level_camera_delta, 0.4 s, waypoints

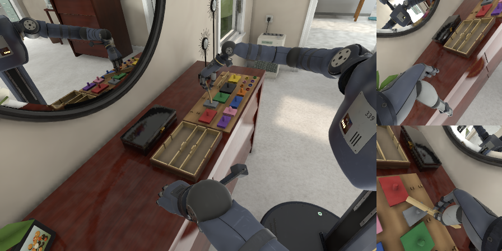R 57 588 981, -1 100 1, -100 0 -6, 1, tips 15 39 125, 24 55 126, 6 55 125, -10 42 56, -22 42 51. L -50 510 263, 0 100 0, 64 0 -77, 96, tips 15 12 123, 21 -106 124, 4 -106 125, -13 -107 122, -28 -104 102. Base. Camera 1461, -6 65 76, 100 9 0

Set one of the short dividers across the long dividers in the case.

R452503353501456500499t501510497i498496498m499496499r500500501l501499501 L500500500 B500500500
